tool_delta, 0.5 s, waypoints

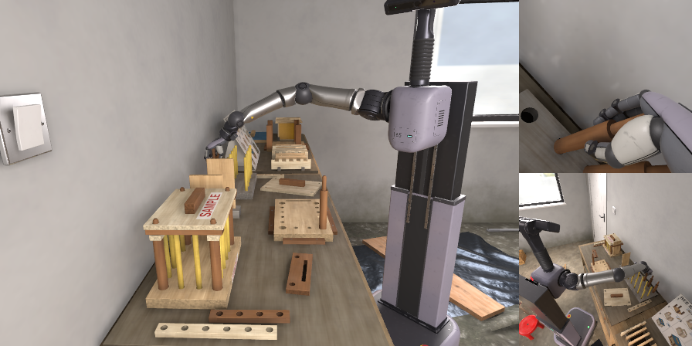R -193 349 1341, 0 100 0, -100 0 5, 17, tips 13 25 104, 20 54 105, 5 54 105, -9 34 54. Base. Camera 483, -1 28 96, 100 2 0

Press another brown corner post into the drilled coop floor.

R509490420499499500485t500507499i499496500m500498500r500500496
